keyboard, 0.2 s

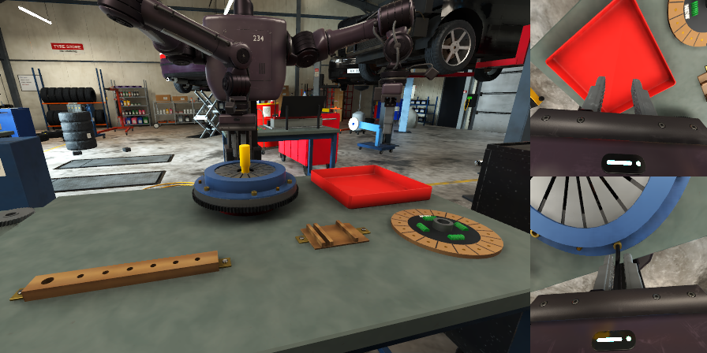R -85 168 806, 0 100 0, -100 0 4, 14. L 350 89 740, 0 100 0, -45 0 -89, 37. Base. Camera 1135, 0 29 96, 100 1 0

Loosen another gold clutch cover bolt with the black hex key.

R> s1 x14 L> d1
